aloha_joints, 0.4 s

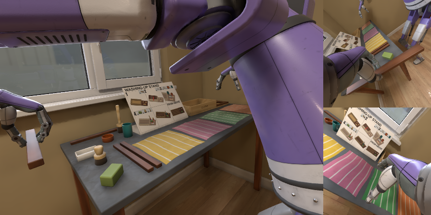R joints 31 142 -56 129 72 12 44, 326 -441 221, 2 2 -100, 100 2 2, 96, tips 15 -12 123, 21 106 124, 4 106 125, -13 107 122. L joints 95 80 -71 80 124 -88 -91, 420 420 192, 0 0 -100, 0 100 0, 19, tips 14 -29 125, 21 -62 125, 4 -63 125, -13 -62 121. Torso joints 420. Base. Camera -94 409 329, 75 -63 -21, -66 -75 -8
[1.667, 1.393, -1.235, 1.399, 2.160, -1.537, -1.595, 0.20, 0.014, -0.029, 0.125, 0.021, -0.062, 0.125, 0.004, -0.063, 0.125, -0.013, -0.062, 0.121, 0.536, 2.476, -0.979, 2.259, 1.257, 0.206, 0.774, 1.00, 0.015, -0.012, 0.123, 0.021, 0.106, 0.124, 0.004, 0.106, 0.125, -0.013, 0.107, 0.122, 0.420, 0.000, 0.000, 0.000]

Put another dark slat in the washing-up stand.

[1.668, 1.393, -1.234, 1.401, 2.160, -1.539, -1.593, 0.04, 0.015, -0.050, 0.118, 0.021, -0.050, 0.121, 0.005, -0.055, 0.122, -0.012, -0.060, 0.121, 0.647, 2.258, -0.942, 2.219, 1.191, 0.066, 0.739, 1.00, 0.015, -0.012, 0.123, 0.021, 0.106, 0.124, 0.004, 0.106, 0.125, -0.013, 0.107, 0.122, 0.419, 0.000, 0.000, 0.000]
